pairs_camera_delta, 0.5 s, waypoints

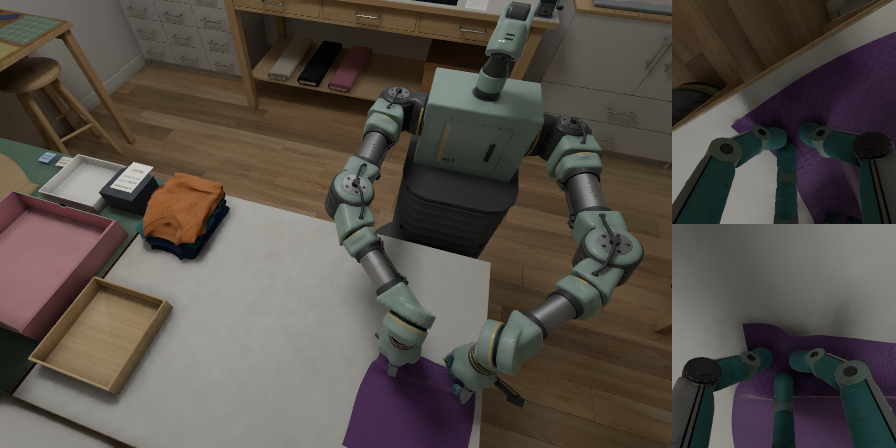R 139 313 820, 3 59 81, 67 58 -45, 17, tips 0 -21 146, 13 7 146, -12 7 146. L 281 350 794, -3 58 81, -30 77 -56, 11, tips 0 24 145, 8 -1 145, -8 -1 145. Base. Camera 863, 0 -59 -81

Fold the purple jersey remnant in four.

R: position x=+4 y=+3 z=+1 rotation rx=-0.6 ry=+1.2 rz=-0.9 grip=+11 thumb thumb_x=+0 thumb_y=+27 thumb_z=-16 index index_x=-39 index_y=-22 index_z=-32 middle middle_x=+39 middle_y=-22 middle_z=-31 | L: position x=-3 y=+0 z=+1 rotation rx=+0.5 ry=-0.6 rz=+0.4 grip=+5 thumb thumb_x=+0 thumb_y=-29 thumb_z=-13 index index_x=-32 index_y=+15 index_z=-27 middle middle_x=+31 middle_y=+15 middle_z=-26 | base forward=+0 left=+0 turn_left=+0.0
